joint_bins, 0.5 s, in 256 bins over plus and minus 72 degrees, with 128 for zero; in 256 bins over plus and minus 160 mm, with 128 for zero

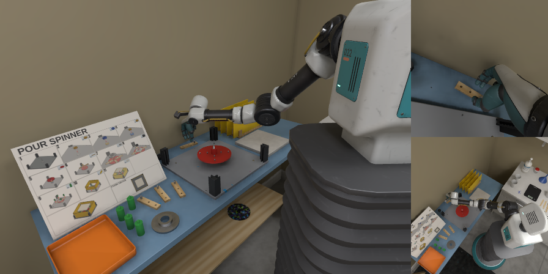R joints 24 32 57 2 -59 48, 485 -600 47, -1 1 -100, 55 -83 -1, 29, tips 15 25 124, 23 69 126, 6 69 125, -10 40 66, -22 39 60. Torso joints 442. Base. Camera 331 481 573, 6 -90 -44, -100 -4 -5

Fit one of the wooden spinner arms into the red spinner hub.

129 127 126 127 129 128 77 128 128 128 128 128 128 128 128 128 128 128 128 128 128 128 128 128 128 128
